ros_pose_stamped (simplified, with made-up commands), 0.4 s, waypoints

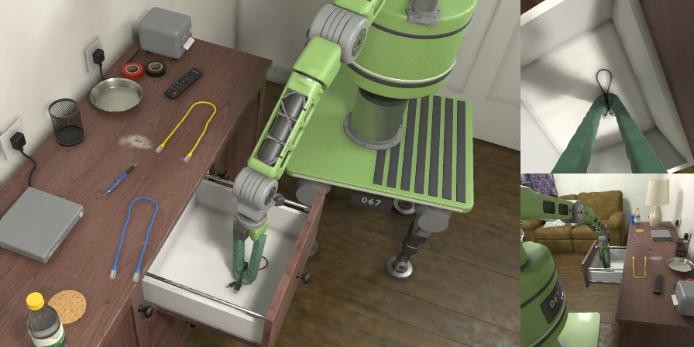R 308 689 31, 1 3 -100, -90 43 0, 2. Camera 166 1529 1336, 10 -67 -74, -97 -22 7
pose: {position: {x: 0.3083, y: 0.6886, z: 0.0311}, orientation: {x: -0.532, y: 0.846, z: 0.009, w: 0.014}}
gripper: {position: 0.0022}

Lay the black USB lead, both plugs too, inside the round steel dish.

pose: {position: {x: 0.3083, y: 0.6886, z: 0.0381}, orientation: {x: -0.532, y: 0.846, z: 0.008, w: 0.013}}
gripper: {position: 0.0000}
